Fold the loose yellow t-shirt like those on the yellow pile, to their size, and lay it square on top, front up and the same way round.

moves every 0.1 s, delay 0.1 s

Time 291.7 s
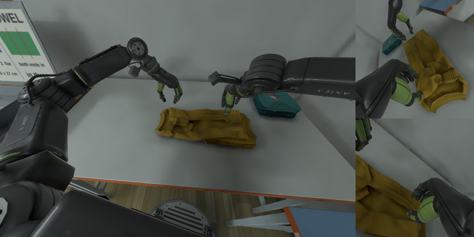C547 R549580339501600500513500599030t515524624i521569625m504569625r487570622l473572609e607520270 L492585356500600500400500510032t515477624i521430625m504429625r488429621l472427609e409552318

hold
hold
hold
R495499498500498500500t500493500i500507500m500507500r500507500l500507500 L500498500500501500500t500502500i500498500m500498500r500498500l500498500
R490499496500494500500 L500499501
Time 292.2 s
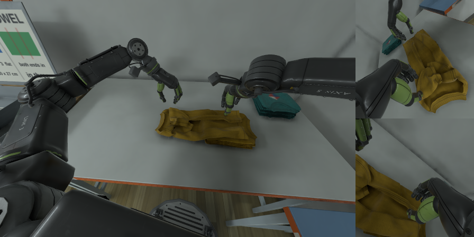C547 R549581339501600500513500599031t515524624i521569625m504570625r487570622l473572609e607519269 L492585356500600500400500510032t515477624i521430625m504429625r488429621l472427609e409552318

R484499495500490500500 L499499502
R480500494500488500500 L499500503500501500500
R476500494500486501500 L499500504
R475501494500485501500 L499500504500501500500
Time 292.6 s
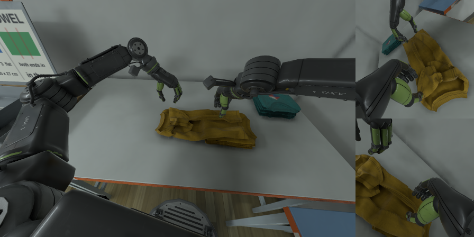C547 R541581337501600500498500600044t515517624i521576625m504576625r487577622l473579609e605520271 L491586358500600499401500511036t515479624i521428625m504427625r487427622l472426609e410552319

R474501494500485500500 L499500504501501500500
R474501494500485500500 L499501504501501500500
R473501494500485500500 L499501504500501500500
R473502495500485501500 L499501504
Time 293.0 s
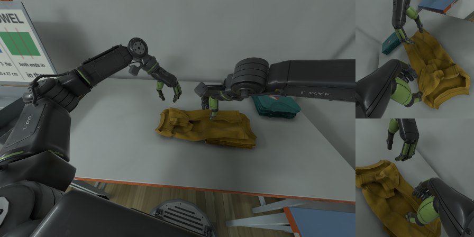C547 R529581335501600500475500597044t515517624i521576625m504576625r487577622l473579609e603521274 L491586360500600500401500513036t515479624i521428625m504427625r487427622l472426609e411553319

R474502495500485501500e488502510 L500502504
R474502495500485500500 L500502504
R473502496500485500500 L500501503
R473503496500485501500 L500501503
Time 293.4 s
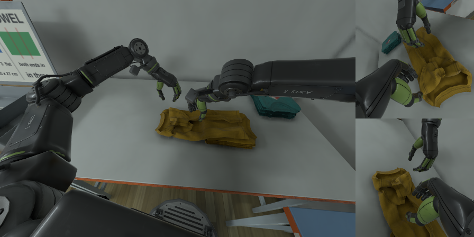C547 R518583333501600500454501589044t515517624i521576625m504576625r487577622l473579609e598522279 L490588362500600500401500513036t515479624i521428625m504427625r487427622l472426609e412553320

R473504497500485501500 L500502504
R472506496500485500500 L501503503
R472507497500485500500 L501503503
R472508497500485501500 L500503503
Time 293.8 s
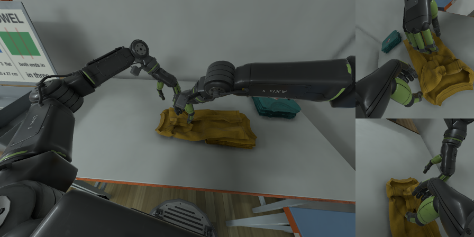C547 R505585332501600500435501576044t515517624i521576625m504576625r487577622l473579609e592525284 L490589364500600500401500513036t515479624i521428625m504427625r487427622l472426609e413554320

R473509497500485501500 L500503503
R472510497500485500500 L501504503
R473510498500486500500 L501504502
R476509498501487501500 L501503502
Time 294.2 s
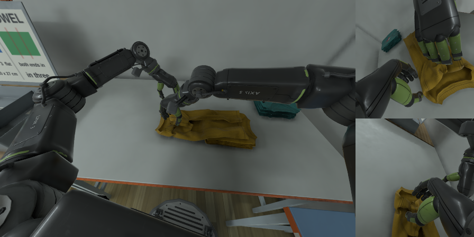C547 R493590332501600499419501559044t515517624i521576625m504576625r487577622l473579609e584531290 L490591366500600500401500513036t515479624i521428625m504427625r487427622l472426609e414555321

R481507498501489501500 L501502501
R486505498500492500500 L501501500
R493502499
hold
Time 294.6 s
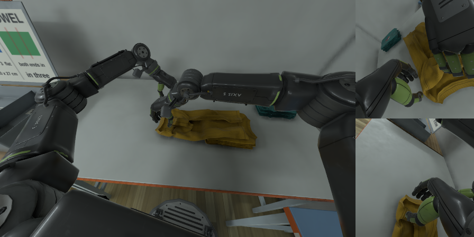C547 R485593332501600500412501547044t515517624i521576625m504576625r487577622l473579609e577536294 L490593367500600500401500513036t515479624i521428625m504427625r487427622l472426609e415556321

L501499499
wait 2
L500499499
R501500499 L500500499
R501503499 L500503498
